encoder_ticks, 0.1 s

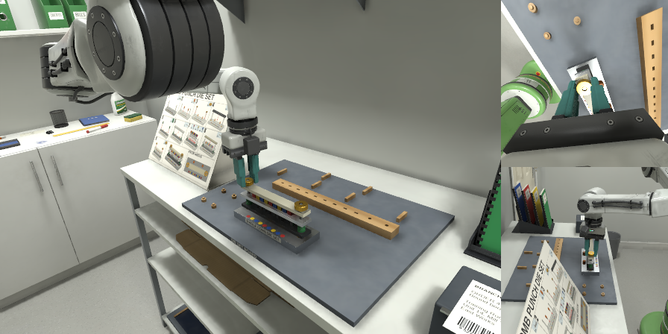R joints -97 85 104 122 -78 -81 76, 599 204 113, 0 0 -100, 98 -21 0, 25. Torso joints 481. Base. Camera 169 -333 443, 58 71 -40, 75 -66 -7
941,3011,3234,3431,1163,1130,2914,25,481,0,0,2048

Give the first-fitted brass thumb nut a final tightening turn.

942,3017,3242,3432,1162,1140,2984,0,482,0,0,2048
